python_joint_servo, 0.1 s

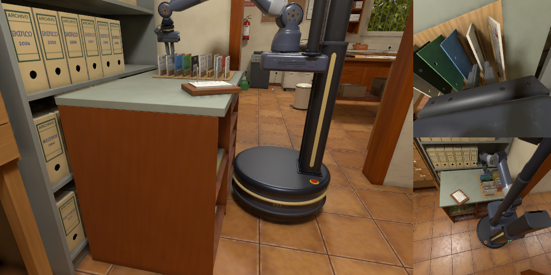R joints -17 66 45 -12 72 -73, 658 141 892, 1 -21 -98, 100 8 0, 14. Torso joints 533. Base. Camera 74 1410 968, 26 -89 -38, -96 -29 1
arm.servo_j([-0.305, 1.154, 0.792, -0.215, 1.251, -1.278])
arm.gripper.move(0.014)
torso.move(0.533)
base.move(0.000, 0.000, 0.000)

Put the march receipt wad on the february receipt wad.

arm.servo_j([-0.305, 1.161, 0.793, -0.216, 1.245, -1.277])
arm.gripper.move(0.011)
